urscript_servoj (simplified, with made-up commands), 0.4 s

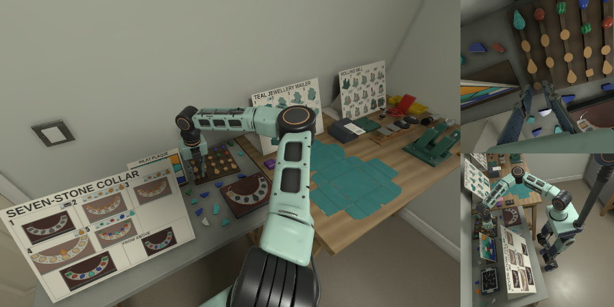R joints 51 79 78 94 -80 78 47, 562 -56 904, 1 0 -100, -10 -99 0, 26. Torso joints 415. Base. Head -29 43. Camera -7 95 1557, 64 -35 -68, -48 -88 0
servoj([0.8918, 1.3765, 1.3667, 1.6467, -1.3954, 1.3544, 0.8194])
rq_move(206)
set_torso([0.415])
set_base([0.000, 0.000, 0.0000])
set_head([-0.5009, 0.7518])

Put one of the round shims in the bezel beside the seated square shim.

servoj([0.8923, 1.3994, 1.3667, 1.6470, -1.4200, 1.3545, 0.8241])
